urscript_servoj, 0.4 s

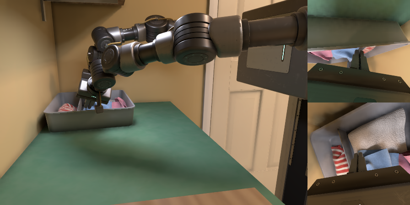R joints 97 15 -130 35 -67 13 24, 741 -413 81, 23 -30 -92, -97 -5 -22, 2. L joints 87 -15 -118 33 -17 23 74, 730 -187 89, 34 -70 -63, 93 16 32, 3. Torso joints 636. Base. Camera 617 674 301, -16 -96 -24, -99 16 0
servoj([1.6991, 0.2680, -2.2699, 0.6179, -1.1621, 0.2265, 0.4235]) # right
rq_move(251) # right
servoj([1.5208, -0.2582, -2.0579, 0.5711, -0.3016, 0.3948, 1.2972]) # left
rq_move(249) # left
set_torso([0.636])
set_base([0.000, 0.000, 0.0000])

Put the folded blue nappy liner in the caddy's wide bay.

servoj([1.6911, 0.2557, -2.2792, 0.5912, -1.1603, 0.2410, 0.4150]) # right
rq_move(216) # right
servoj([1.5176, -0.2610, -2.0595, 0.5617, -0.3007, 0.4004, 1.2960]) # left
rq_move(214) # left
set_base([0.000, 0.000, 0.0003])
